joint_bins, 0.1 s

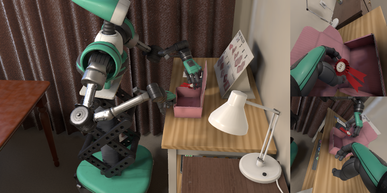R joints -12 58 29 125 -76 81 130, 359 -275 939, 6 16 -98, 31 93 18, 31, tips 15 24 124, 24 70 125, 6 70 125, -10 40 66, -22 39 59. L joints 50 24 -42 112 48 -80 -6, 490 -8 929, 15 1 -99, -49 87 -7, 51, tips 14 -15 124, 24 -81 126, 6 -80 125, -10 -43 56, -22 -42 51. Torso joints 235. Base. Camera 475 -1549 1798, -14 84 -52, 99 13 -5

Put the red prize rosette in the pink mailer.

128 128 128 128 128 128 128 82 128 128 128 128 128 128 128 128 128 128 128 128 128 128 128 129 119 121 121 120 132 131 96 128 128 128 128 128 128 128 128 128 128 128 128 128 128 128 128 128 128 128
